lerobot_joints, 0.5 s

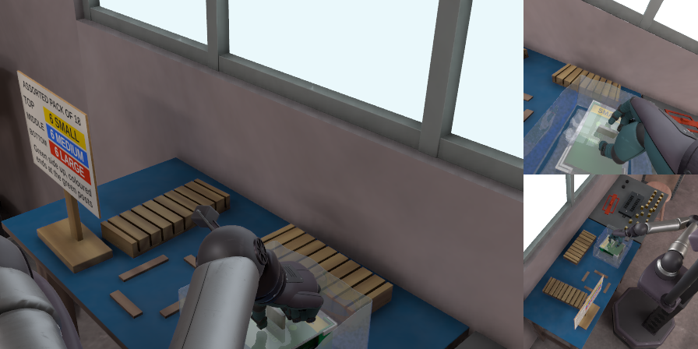R joints 80 93 87 134 -118 54 61, 437 22 92, 1 28 -96, 99 11 4, 21, tips 15 22 124, 15 72 125, 6 43 74, -10 40 65, -21 39 59. Torso joints 685. Base. Camera 70 -586 707, 43 77 -48, 87 -49 1
{"j1.pos": 80.4, "j2.pos": 93.0, "j3.pos": 87.2, "j4.pos": 134.5, "j5.pos": -117.5, "j6.pos": 54.3, "j7.pos": 60.7, "grip.pos": 21, "thumb_x.pos": 15.4, "thumb_y.pos": 22.0, "thumb_z.pos": 124.3, "index_x.pos": 15.0, "index_y.pos": 72.3, "index_z.pos": 125.4, "middle_x.pos": 6.2, "middle_y.pos": 43.0, "middle_z.pos": 74.3, "ring_x.pos": -9.7, "ring_y.pos": 40.1, "ring_z.pos": 64.9, "little_x.pos": -21.3, "little_y.pos": 38.7, "little_z.pos": 59.4, "t1.pos": 685.3, "forward.pos": 0.0, "left.pos": 0.0, "turn_left.pos": 0.0}

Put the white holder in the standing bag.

{"j1.pos": 80.2, "j2.pos": 85.7, "j3.pos": 100.7, "j4.pos": 133.6, "j5.pos": -101.8, "j6.pos": 58.7, "j7.pos": 58.7, "grip.pos": 21, "thumb_x.pos": 15.5, "thumb_y.pos": 22.1, "thumb_z.pos": 124.3, "index_x.pos": 14.9, "index_y.pos": 71.9, "index_z.pos": 125.3, "middle_x.pos": 5.8, "middle_y.pos": 43.1, "middle_z.pos": 74.4, "ring_x.pos": -9.7, "ring_y.pos": 40.2, "ring_z.pos": 65.1, "little_x.pos": -21.1, "little_y.pos": 38.7, "little_z.pos": 59.5, "t1.pos": 684.1, "forward.pos": 0.0, "left.pos": -0.1, "turn_left.pos": 0.0}
